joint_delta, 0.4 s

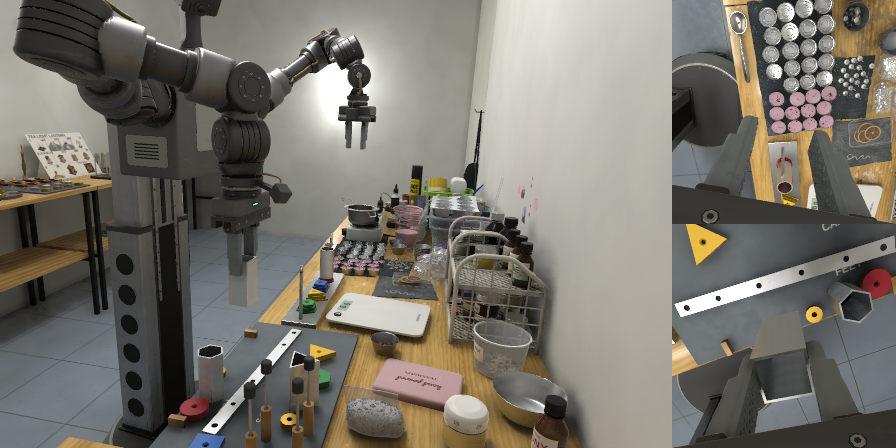R joints 113 59 -121 121 -75 4 -29, 429 -401 209, 1 0 -100, -3 -100 0, 34. L joints 146 49 -131 129 -72 29 -118, 399 350 370, 0 0 -100, 98 -18 0, 40. Torso joints 758. Base. Camera 803 -1037 461, -31 92 -24, 95 32 4

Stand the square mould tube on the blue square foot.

R474359556563517513684490 L500501500500500500499500 B500500500
